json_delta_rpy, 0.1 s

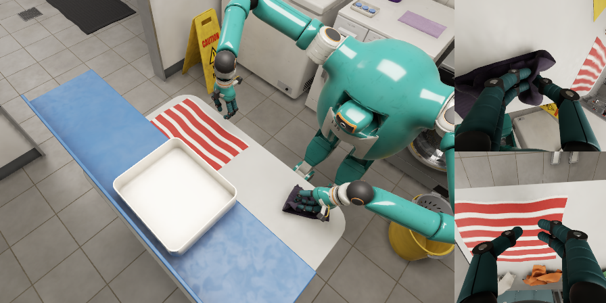R 393 -394 973, 0 0 -100, 1 100 0, 24, tips 0 -21 145, 12 20 147, -12 20 147. L 443 32 877, 18 -52 -83, 26 -79 55, 1, tips 0 11 146, 12 -7 147, -12 -7 146. Base. Camera 929 112 1809, -41 -37 -83, -69 72 2

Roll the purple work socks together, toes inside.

{"left": {"position": {"x": -2.1, "y": 4.9, "z": -1.0}, "rotation": {"roll": -2.4, "pitch": -1.0, "yaw": 1.5}, "grip": 0.00}}
